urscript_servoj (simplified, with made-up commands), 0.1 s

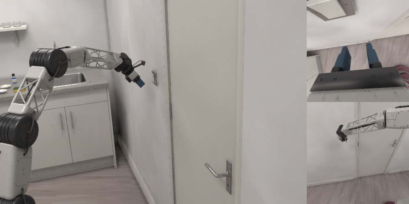R joints -47 18 22 67 -35 51 64, 792 713 1180, 60 0 -80, 0 -100 0, 40. Camera 275 -1430 1823, 25 91 -33, 96 -29 -6
servoj([-0.8249, 0.3166, 0.3820, 1.1780, -0.6076, 0.8875, 1.1228])
rq_move(146)

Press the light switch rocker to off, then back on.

servoj([-0.8222, 0.2195, 0.4069, 1.2723, -0.5956, 0.8731, 1.1244])
rq_move(38)
